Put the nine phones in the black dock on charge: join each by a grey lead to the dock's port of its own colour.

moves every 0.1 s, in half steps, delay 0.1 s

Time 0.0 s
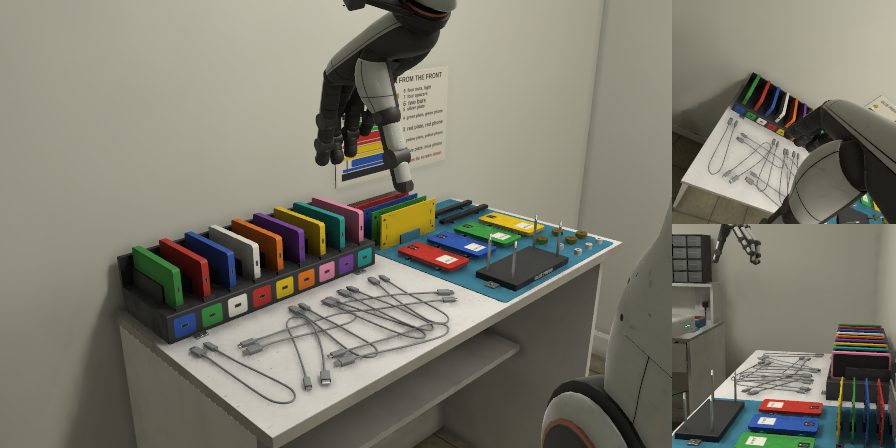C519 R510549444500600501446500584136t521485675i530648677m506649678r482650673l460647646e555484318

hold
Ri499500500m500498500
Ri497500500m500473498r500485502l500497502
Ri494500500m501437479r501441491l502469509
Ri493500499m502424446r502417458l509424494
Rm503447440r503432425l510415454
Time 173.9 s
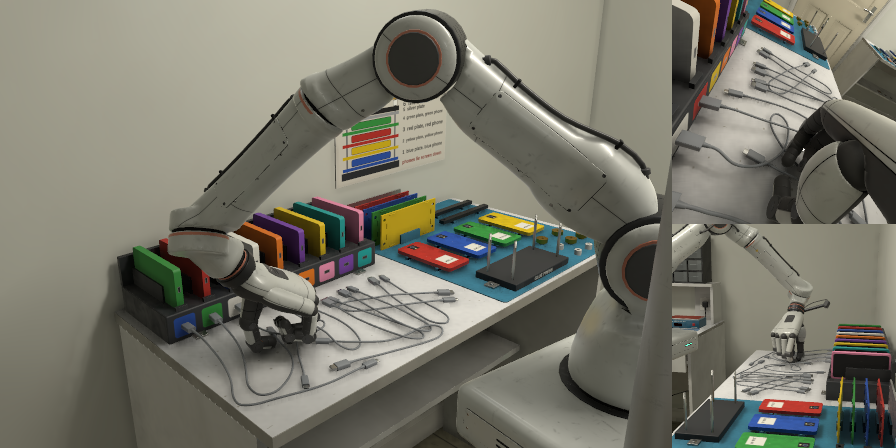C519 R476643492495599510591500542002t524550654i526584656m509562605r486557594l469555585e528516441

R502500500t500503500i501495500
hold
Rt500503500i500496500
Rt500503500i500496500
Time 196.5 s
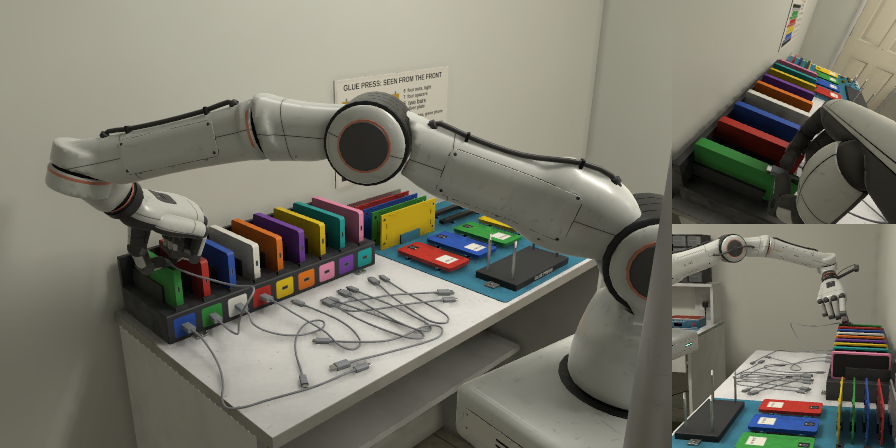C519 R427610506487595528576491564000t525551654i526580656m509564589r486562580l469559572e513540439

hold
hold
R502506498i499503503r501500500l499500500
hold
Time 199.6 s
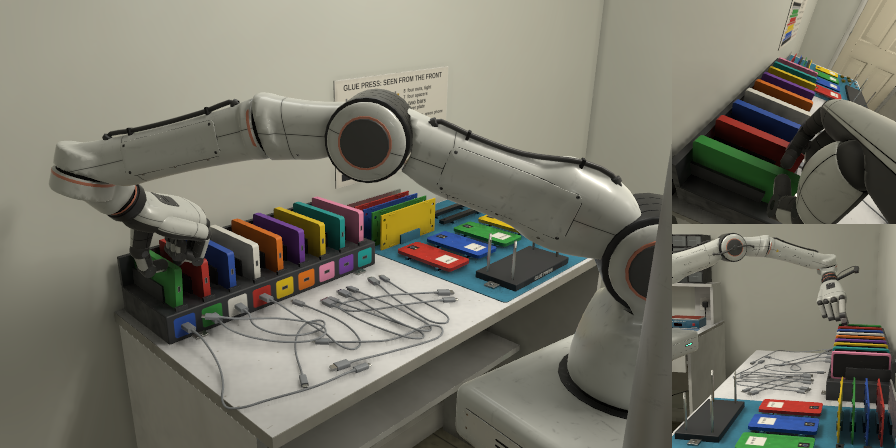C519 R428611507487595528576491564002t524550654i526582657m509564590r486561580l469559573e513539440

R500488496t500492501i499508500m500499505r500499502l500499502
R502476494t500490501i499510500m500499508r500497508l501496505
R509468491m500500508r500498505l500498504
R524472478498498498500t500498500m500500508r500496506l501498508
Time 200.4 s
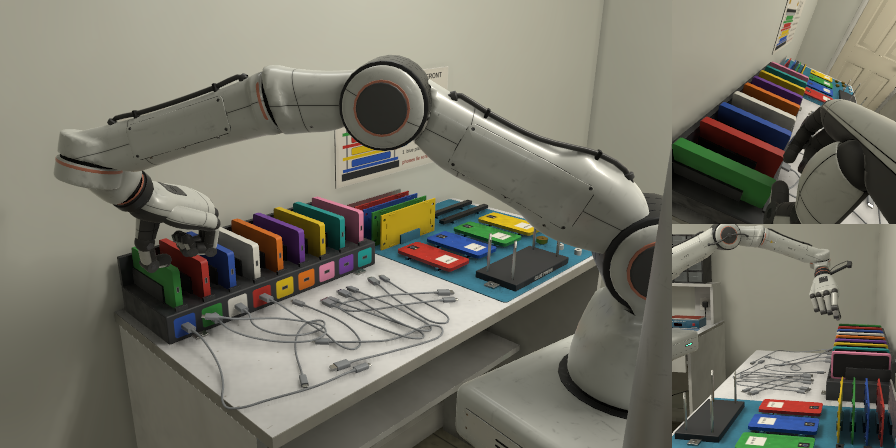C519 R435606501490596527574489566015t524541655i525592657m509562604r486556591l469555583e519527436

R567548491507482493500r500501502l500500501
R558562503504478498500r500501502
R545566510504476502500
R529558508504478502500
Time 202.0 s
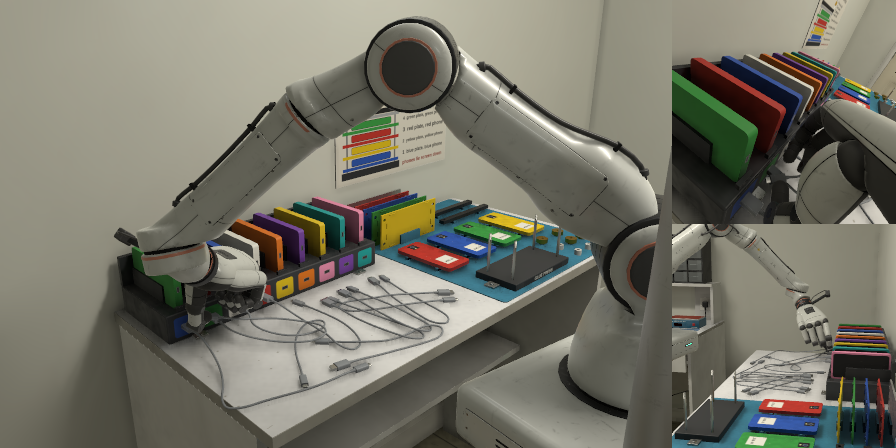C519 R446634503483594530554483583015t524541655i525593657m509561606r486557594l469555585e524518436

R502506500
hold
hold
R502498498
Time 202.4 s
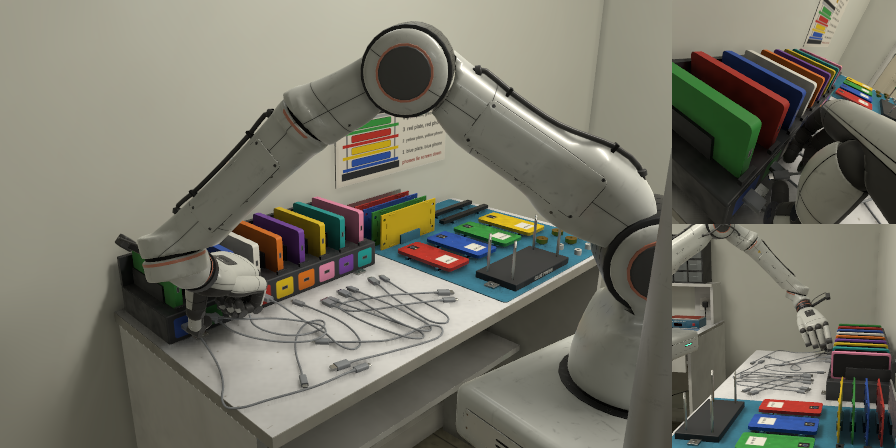C519 R446635503483594530553483583015t524541655i525593657m509561606r486557594l469555585e524519436

hold
Rt500503500i500497500
Rt500505500i500495500
R502496500i501495500
Ri501494500
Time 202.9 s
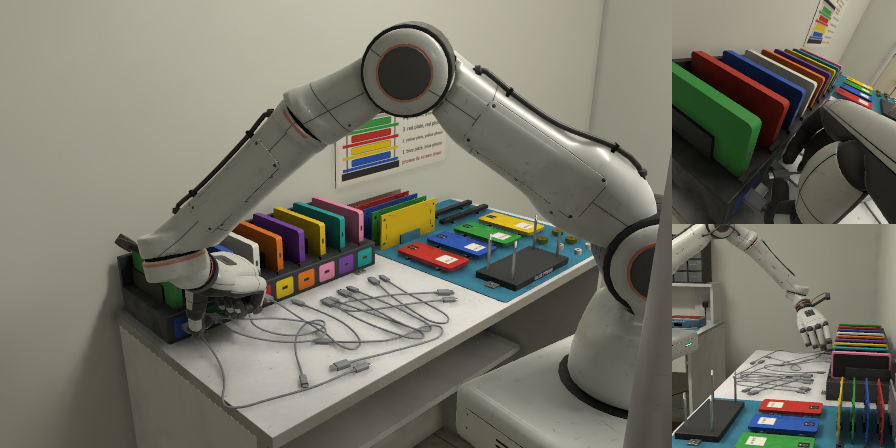C519 R446635503482594530553483583011t525544655i525590657m509561605r486557594l469555585e524519436

Ri501494500
Rt500503500i500494500
R502500500t500503500i500494500
Rt500504500i500494500
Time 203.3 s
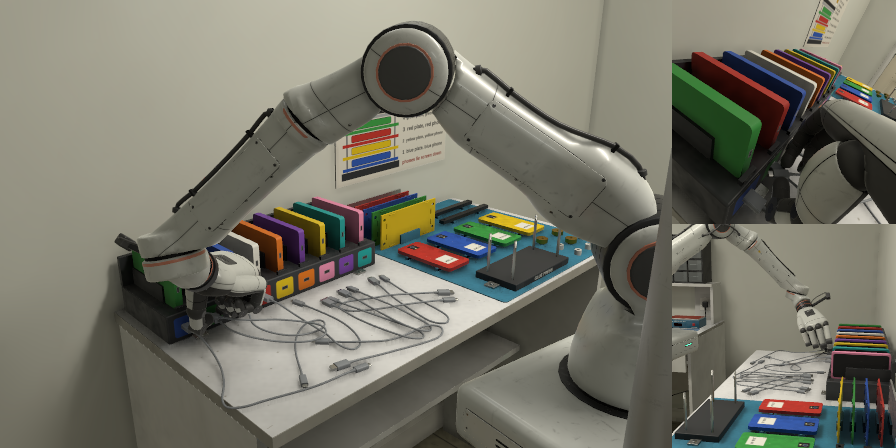C519 R446635503483594530553483583004t525547655i526583657m509561605r486557594l469555585e524519436

Rt500504500i501494500
Rt500500499i500499499
Rt500502498i501496498m500501499r500500499l501500499
R502500498t500505498i501495497m500500496r500500496l501501496
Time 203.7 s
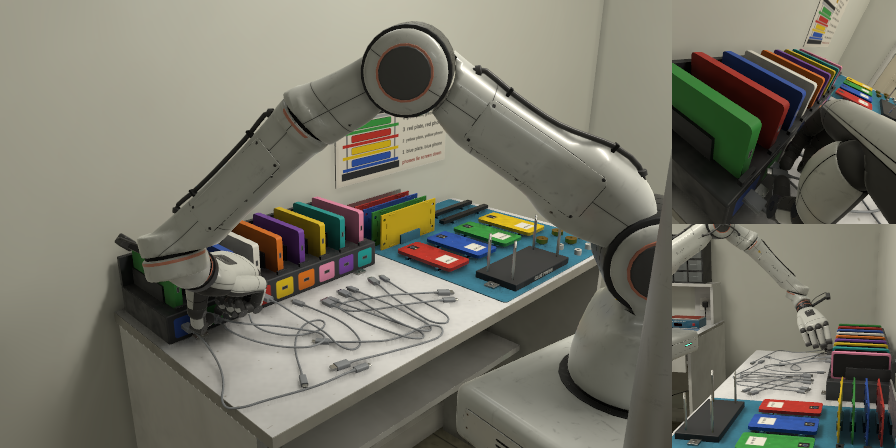C519 R446635503483594530553483583001t525548655i526580657m509561605r486557594l469555585e524519436

Rt500507498i501493497m500499495
Rt500506498m500500495r500500496l501501496
Rt500503499i500496499m500500495r500500496l501501496
R504498500m500500496r499500496
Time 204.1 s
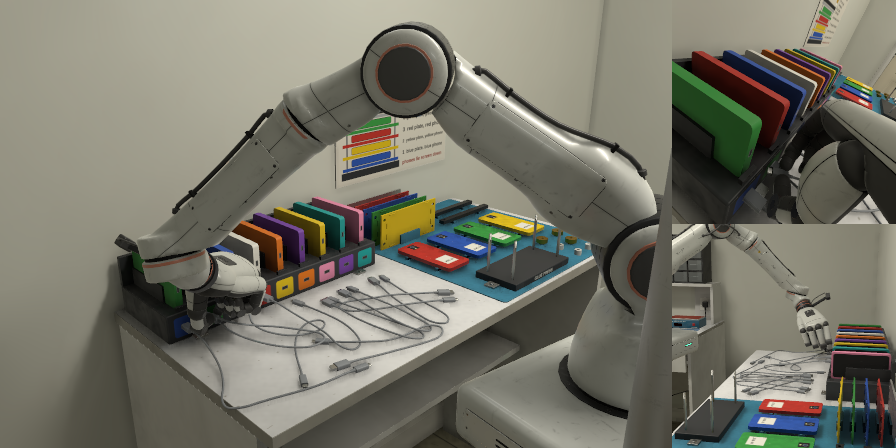C519 R446636503483594530553483583000t524549654i526578657m509561600r486557589l470556580e523519436

R512496497t501504498i501496498m500500496r499501496l500501497
R521492494i501495498m500500496r500501496l500501497
R521486494t500505498m500500496l500501497
R516478495m500501497r500501497
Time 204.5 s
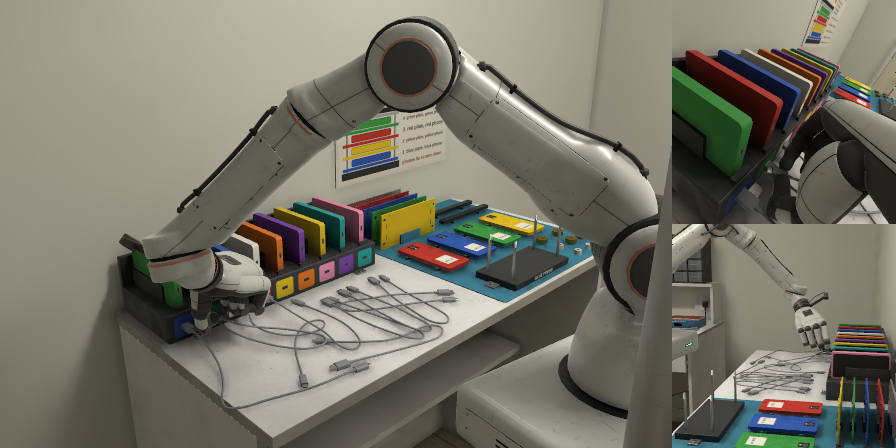C519 R448635502482594530553483583000t525549654i526578657m509562594r486558584l470558575e525518435

R512476495492504505500m500501497r499502498l500501498
R506474495483508511500i501495497m500502498r499502498
R504474496477510516500t500506498i501494497m500501498
R504474494474510520500t501505498i501495497r500502498
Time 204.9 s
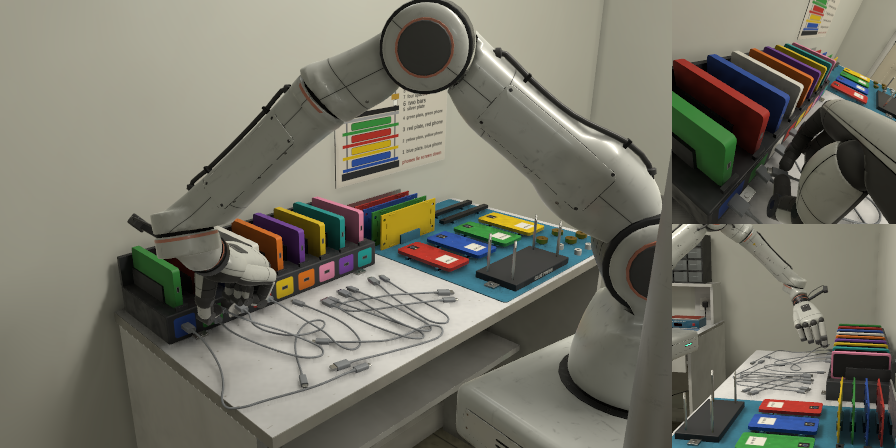C519 R450630501478595523557493582000t525549654i526578657m509563590r486560581l469559573e529513436

R505472490472510522500t501506498i501494497l500500499
R503472486470510520500i501493496
R503474484470510520500t500508497i501492496m500501499
R503476482470510522500
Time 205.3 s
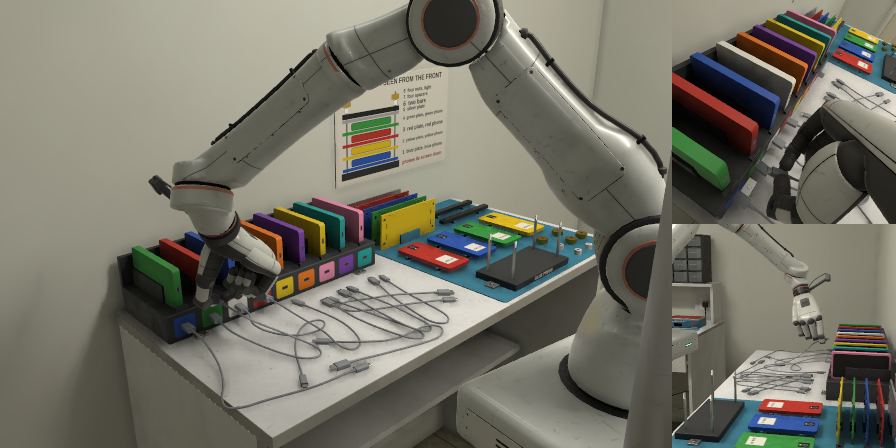C519 R449625498464593506563519576000t525550654i526578657m509563590r486561579l469559572e537506438

R506478480470510522500t501509496i502491495
R506478478470510522500
R506480476470510520500t501509496i502490495
R506482476468510520500
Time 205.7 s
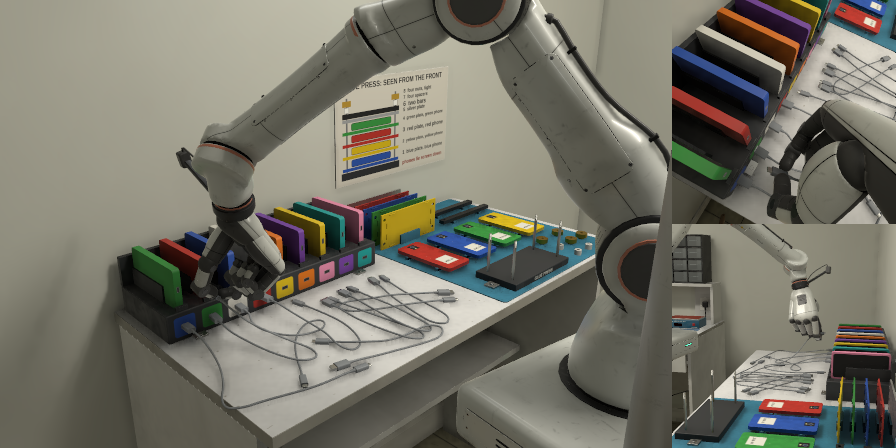C519 R449620493450586491563544564000t525551654i526578657m509564589r486561579l469559572e545500439

R504484478468510520500
R504488478470508520500
R504488476470508520500
R506490476468510522500
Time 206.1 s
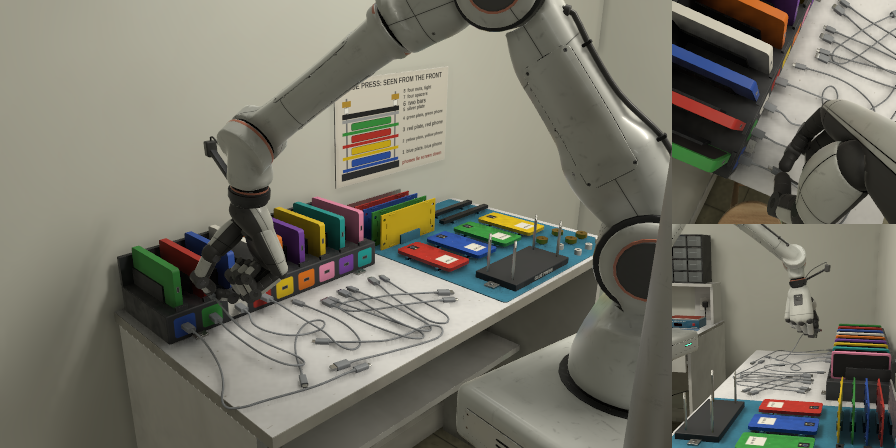C519 R448617487436574478559565547000t525552654i526577657m509564589r486561579l469559572e551497441

R504490480470510522500
R505494484470508520500
R503496484468508520500
R503498486468508522500
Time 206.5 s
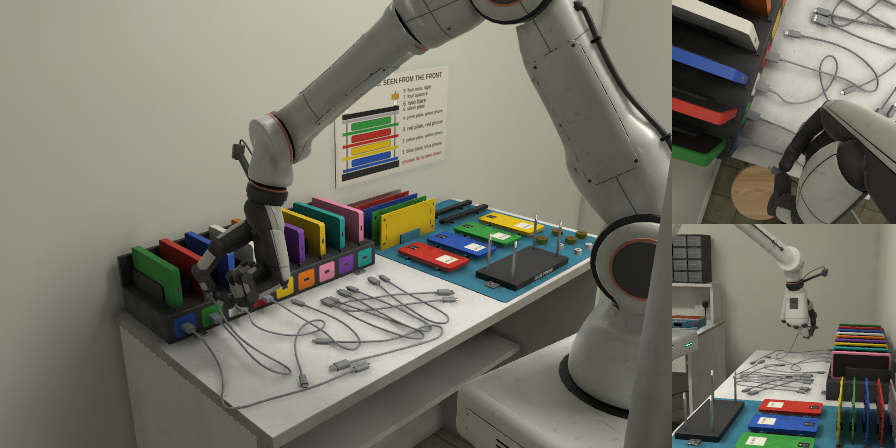C519 R448615482424557469551582526000t525552654i526577657m509564589r486561579l469559572e555495443

R503498490470510522500
R502500494472510522500
R502500496476508518500
R504500498483506515500
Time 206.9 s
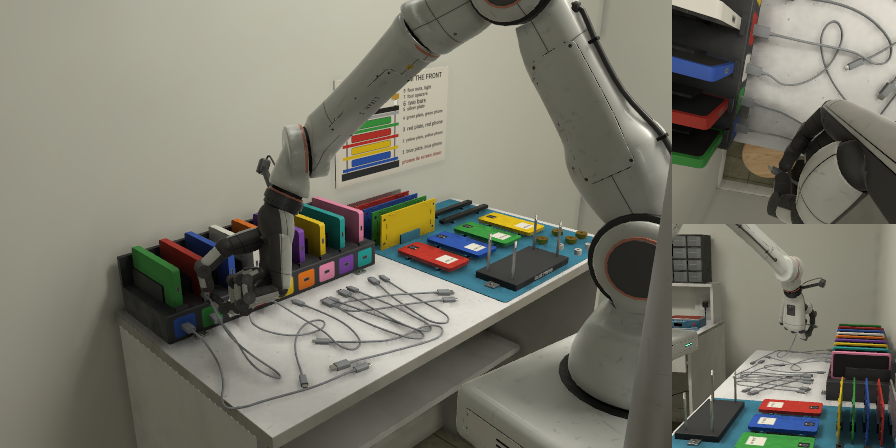C519 R447614480414538465539592504000t525552654i526577657m509564589r486561579l469559572e557495447

R504500500491502509500t500506498i501492495
Rt500505499i501493496
Rt500502500i501496497
Rm500500501
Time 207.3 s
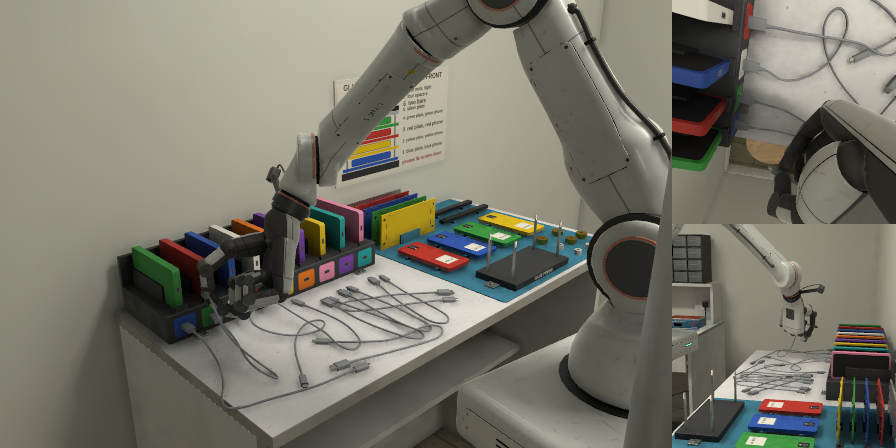C519 R447613480412531465534594499000t525552654i526577657m509564589r486561579l469559572e557496449

R502498498t500504499i501494497m500499502r500500501l501500501
R502496498506498496500t500508496i502490494m500499503r500499502l501500502
R502494498515498493500t501512495i503487492m500500501r500499501l501500501
R502492498525496488500t501513494i503485491r499500499
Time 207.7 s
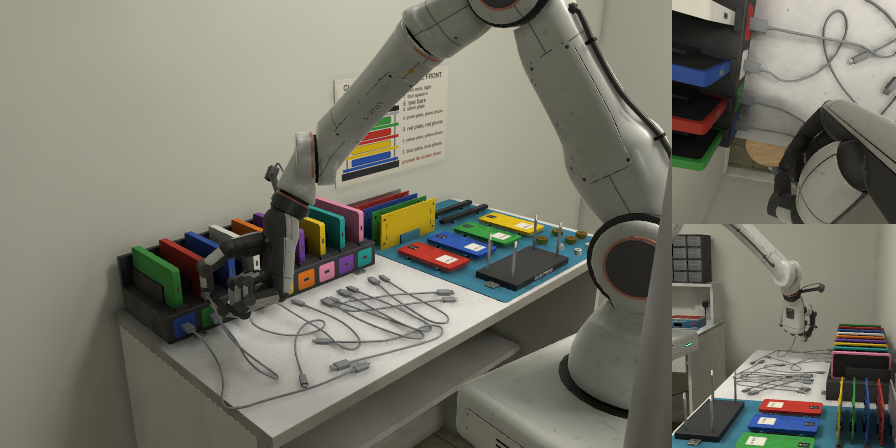C519 R447613481413534465535593502000t525552654i526577657m509563591r486560581l469559574e557496449

R504490500531494486500t501516492i503482488m500500499l500500499
R504488500533492485500t501518491i503480486m500500499
R504490500533492485500t502521489i505477484r500501499
R502492502533492485500t502523487i504475482m500500499
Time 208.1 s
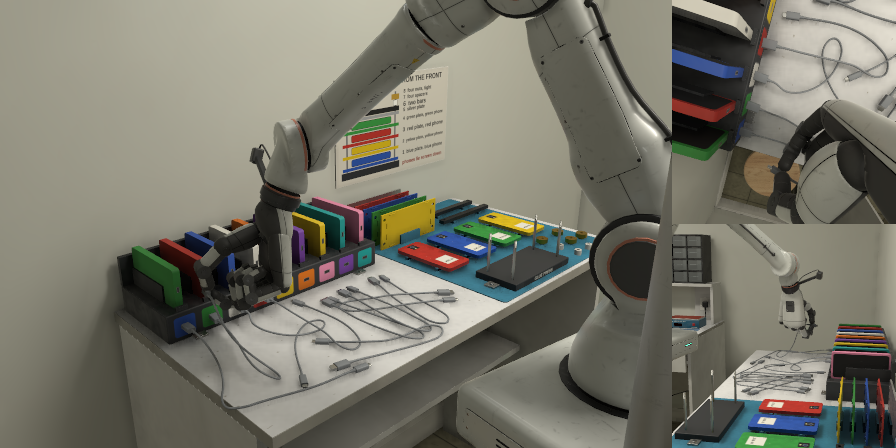C519 R447613481419550470544587524000t526553654i527577657m509564590r485561580l468559573e558493443

R500492502531492484500t503526485i506473479
R500494500527494486500
R500496500521496490500
R502500500512498495500
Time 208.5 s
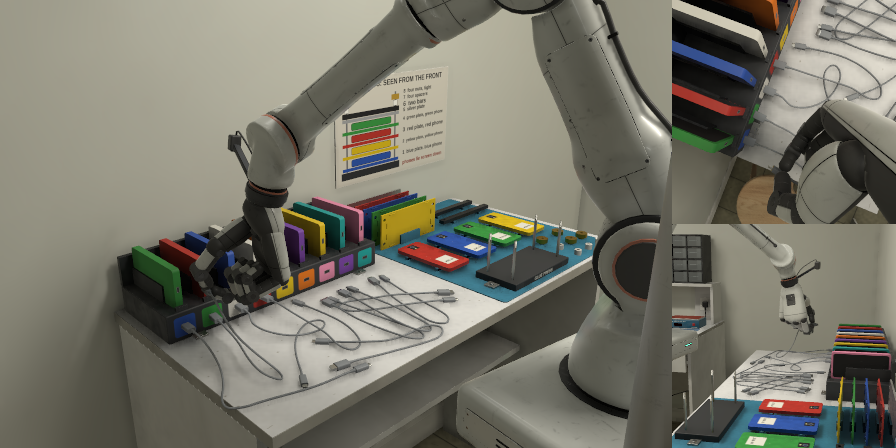C519 R447612482426563477550574544000t526553654i526577658m509564589r486561580l468559573e558492438

hold
Rt502522488i506476482m500501499r500501499l500501499
Rt502518491i505479486m500501497r500501497l500501498
Rt501514493i504483488m500501497l500501497
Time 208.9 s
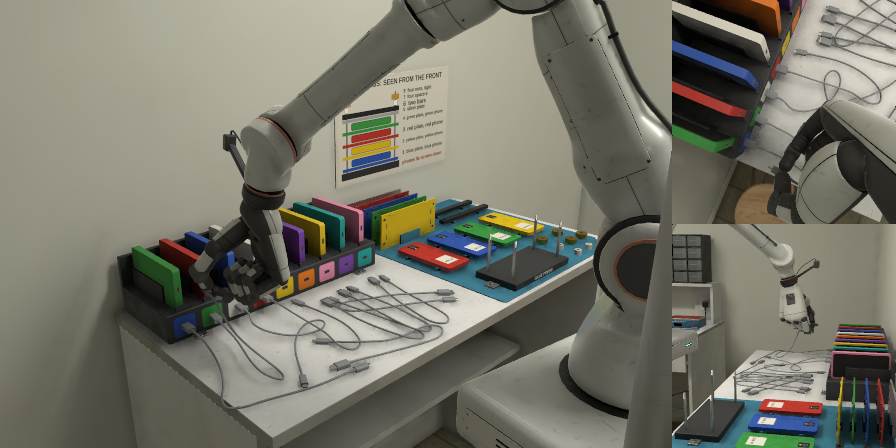C519 R447613482427565479551572547000t526553654i526577658m509564589r486562579l468560572e558492437

Rt500510495i503486490l501500499
R504498500m500500501r499500500
hold
R504498498i503486491r500500501l501500501
hold
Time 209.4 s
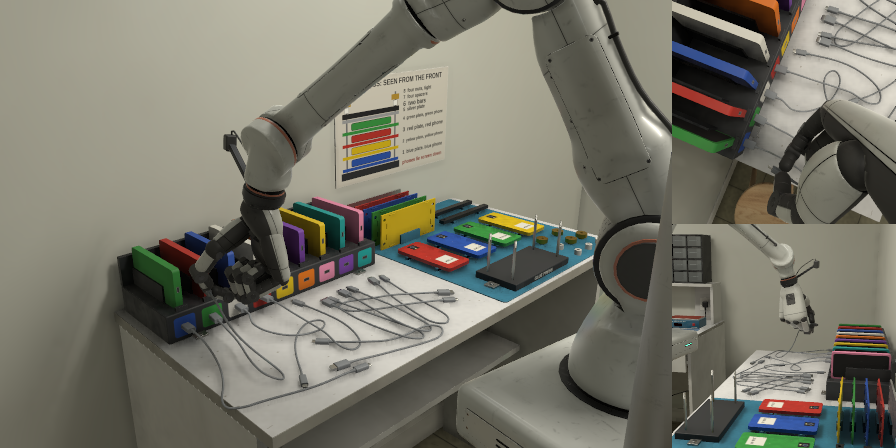C519 R448613482427565479551572547000t526552654i526577657m509565587r485562578l468560571e558492437

hold
hold
R502492502503498492500t500508497i503489493m500500501r500500501l501499501
R502488502507496485500t499506498i502490494
R498490504512494477500t499505498i501491494
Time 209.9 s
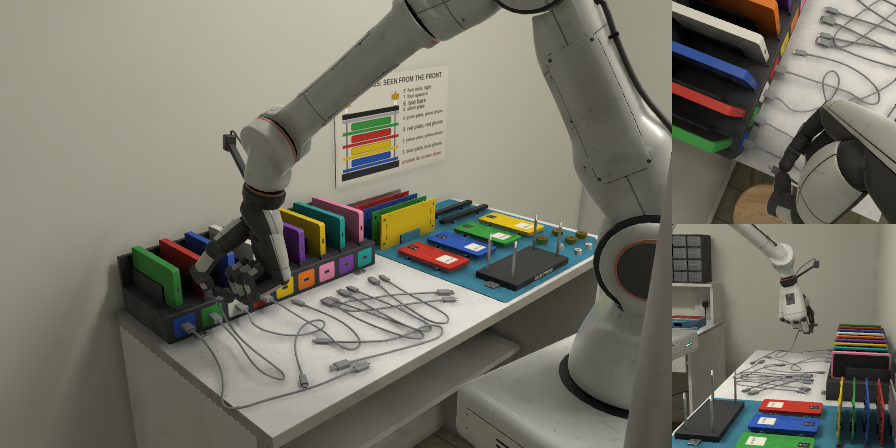C519 R448612482428567479552571548000t526552654i527577657m509565588r486562579l469560571e558492437

R497498508516494473500i501491494
R495508514518494471500
R495518516520496472500t500506498i502490494
R495528518521496470500
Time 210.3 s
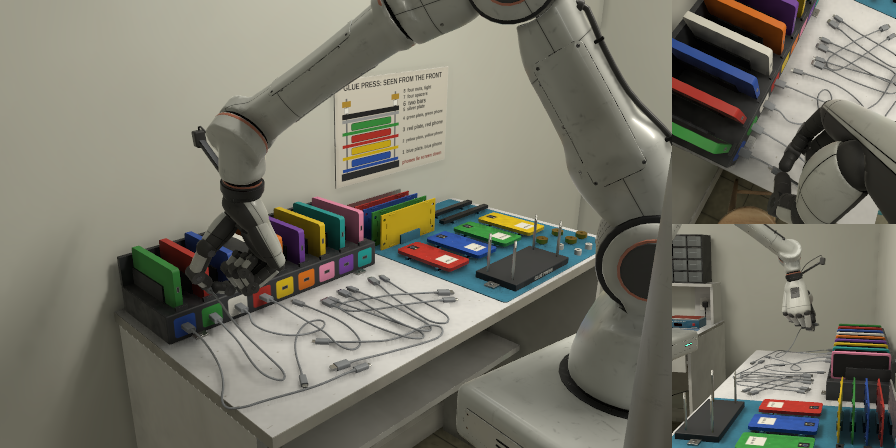C519 R448613484443581484562555557000t525552654i526577657m509565588r486562579l469559572e551495437

R495536516521496470500i502490493
R495542516520498472500
R497546516520498472500i502491494
R497548514520498472500
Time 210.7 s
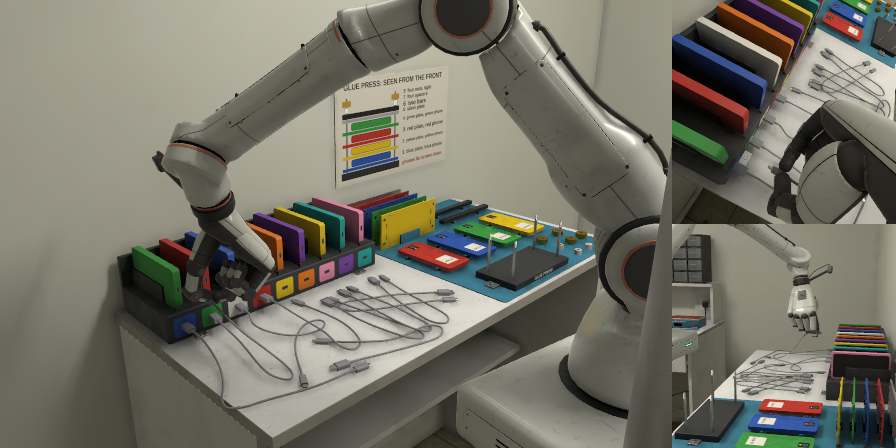C519 R447621488463593495569531565000t525552654i526577657m509565588r486562579l469559572e539504437

R499546510520498472500
R502540504520498472500
R502536502518500471500t500505498
R502532498516500475500
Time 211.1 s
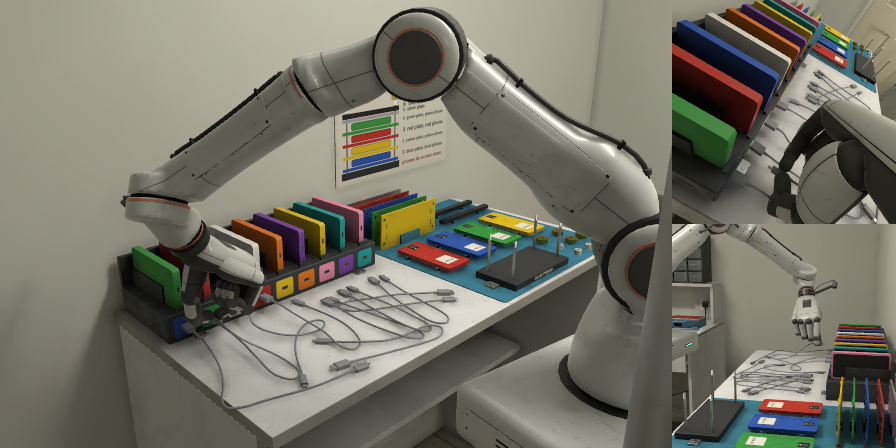C519 R448631491484598509572506569000t525552654i526577657m509565588r486562579l469559572e526517437

R506530496512500481500
R511528491507500491500
R513526489t499503499i501493495
R513520489i501495498m500499501
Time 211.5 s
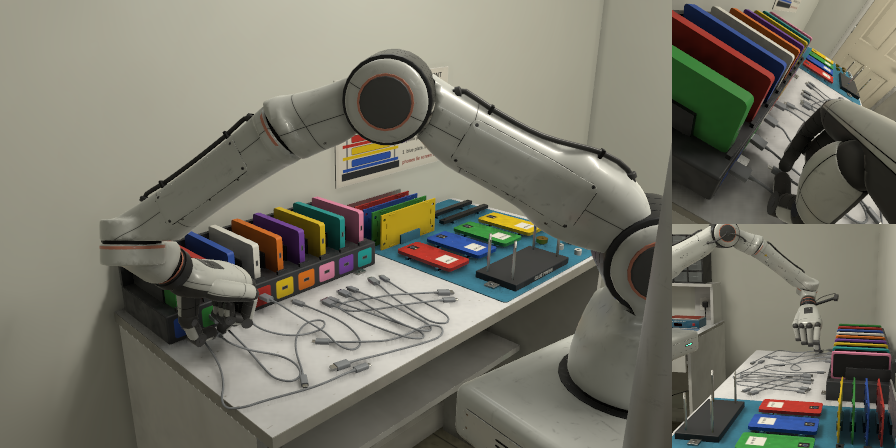C519 R450638491499599517572489568000t525552654i526577657m509565588r486562579l469559572e518527435

R511514491m500499502r499499501l501500501
R504506494m500499503r500499502l501499502
hold
hold
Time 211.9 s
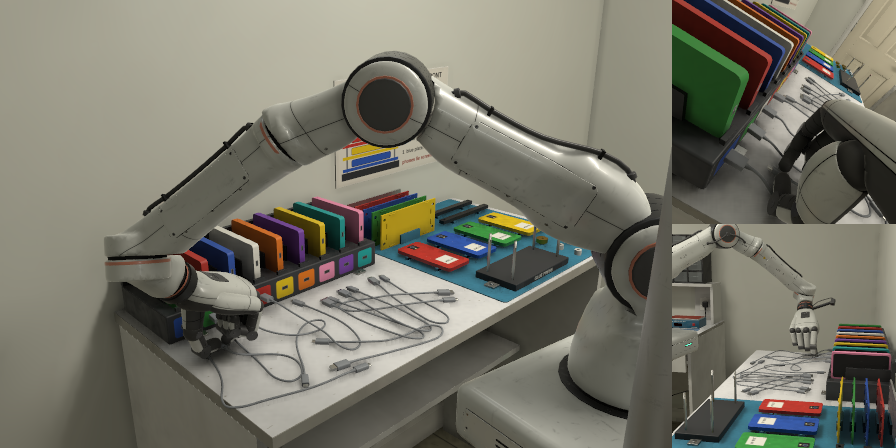C519 R451642489498598517572489569000t525552654i526577658m509563590r486561581l469559573e518528435

hold
R504500500i501496497m500500502r500499502l500500502
R504502500t499500500i500502498m500501505r499500504l501499505
Rt500496500i499508498m500498510r500497508
R502502498t499494500i498510499m500499506r500499505l501498508
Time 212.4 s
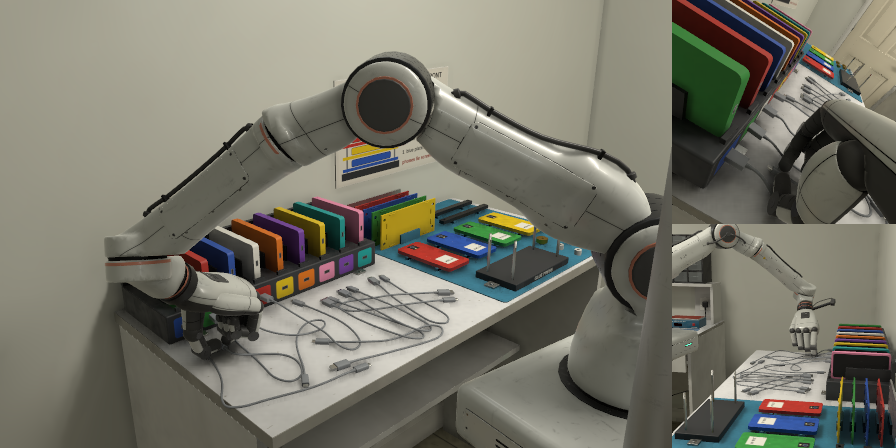C519 R451642489498599517572489569000t525552654i527577657m509563594r486560584l469558576e518528435

R502500498i498509501m500500503
R504500496t499496501i499506501m500500503r500500503l501498504
R506498495m500500503l500500502
R511498491498502502500t500498501m499500503r500500503
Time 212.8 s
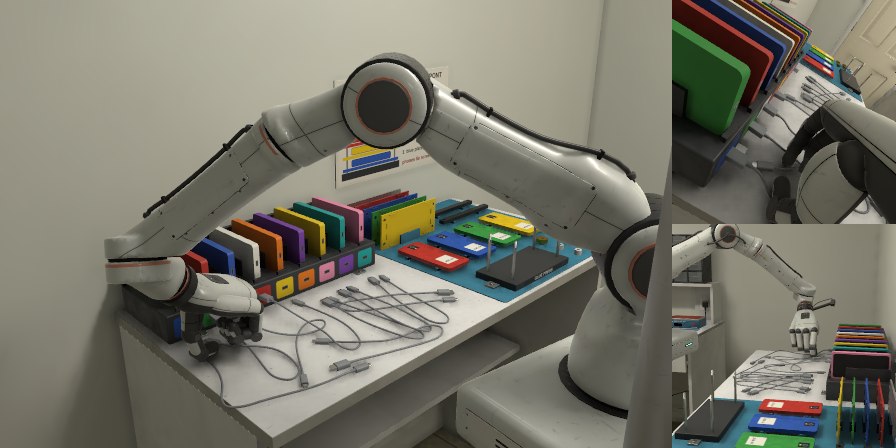C519 R451642489498599517572489568007t524547654i525588657m509562601r486559590l470555584e518528435

R511500489m499500503r500499502
R511500491500502502500i500499500r500499502
R509498493500502502500i500498500m500500502
hold
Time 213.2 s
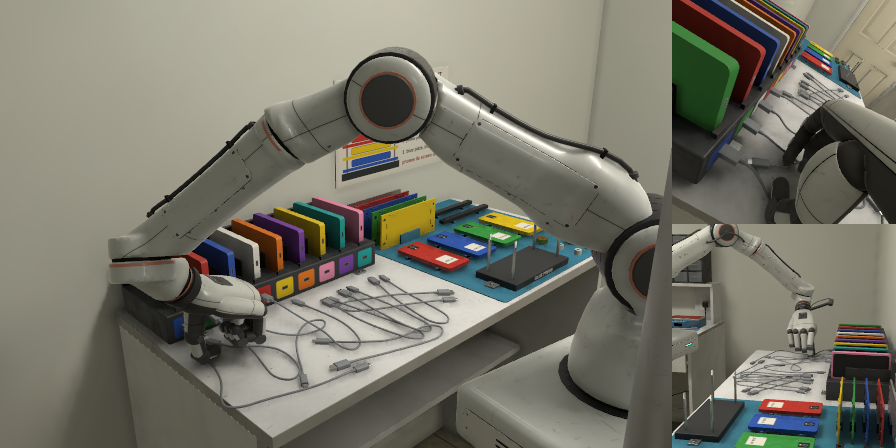C519 R453643487497599516573491568009t525545655i525590657m508562605r486557593l469556585e519526434

R502498498t499500500
hold
hold
R502498502500494500500
R499498508500484500500t499501500
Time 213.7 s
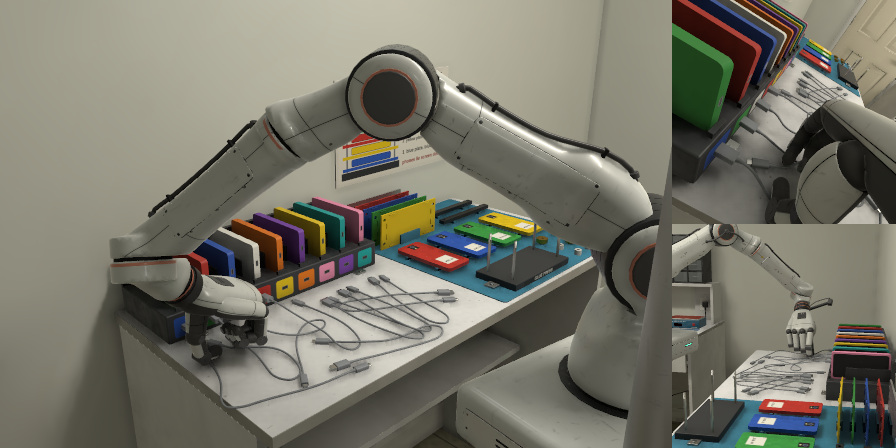C519 R453643487497599516574491567009t525545655i525588657m509562605r486557593l469556585e519526434

R497498512498476502500
R497498514498472502500i500499500
R497498514500472502500
R497500514500474502500i500498499
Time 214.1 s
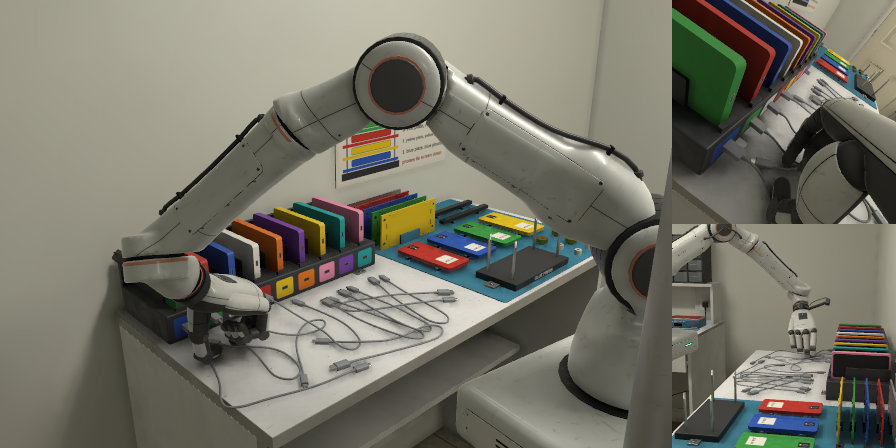C519 R452643489494599514562492578008t524546655i525588657m509562605r486557593l469556585e522522434

R499500510500480502500
R502500506500490500500
hold
Rt501501501
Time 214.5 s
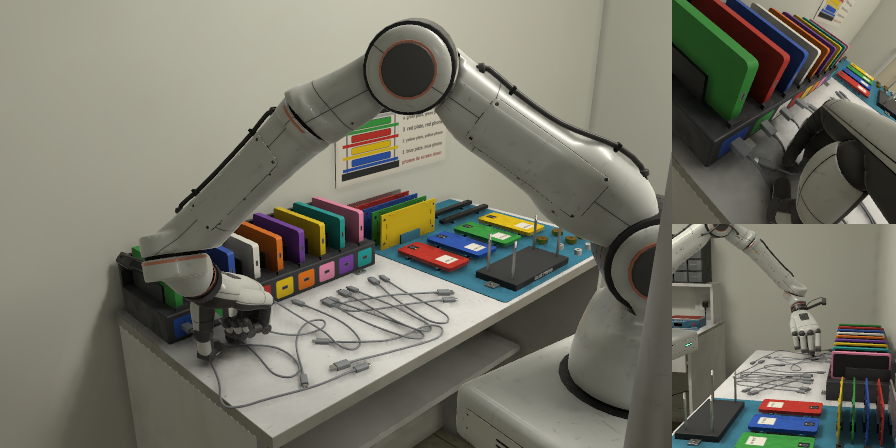C519 R451643491492599513550493586007t524546654i525587656m509562605r486557593l469556585e524518435

hold
R498500504502498500500t501504500i501495500
R491498507502492500500t501504500
R491498509502488500500t500504500i500495500
R495498508t500503500i500495500
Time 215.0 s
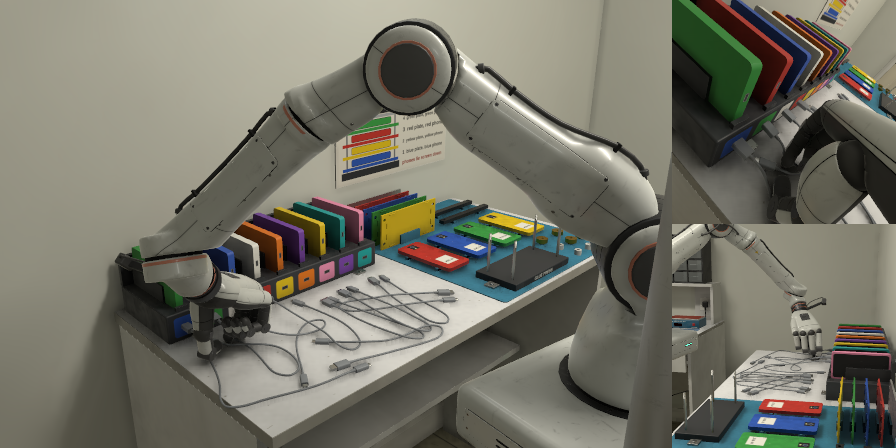C519 R450643491492599513547493588002t524549654i526584657m509562605r486557593l469556585e524518435

R498500504i500495500
Rt501503500i501495500
Rt501503501i501494500
Rt501503500i501494499
